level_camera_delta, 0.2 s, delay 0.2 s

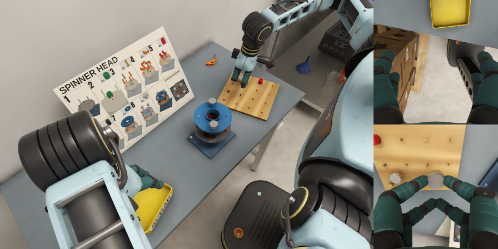R 169 626 621, -8 100 3, -44 -1 -90, 18, tips 19 -17 130, 19 17 130, -19 6 127, -19 -5 127. L -127 423 110, 0 100 0, 57 0 82, 112, tips 19 66 131, 19 -66 131, -19 -66 131, -19 66 131. Base. Camera 739, -4 82 56, 100 5 0

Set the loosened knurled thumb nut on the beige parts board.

R540536538501556499485t500516493i500475488m500488494r500513493 L500500500500500500500 B500500500
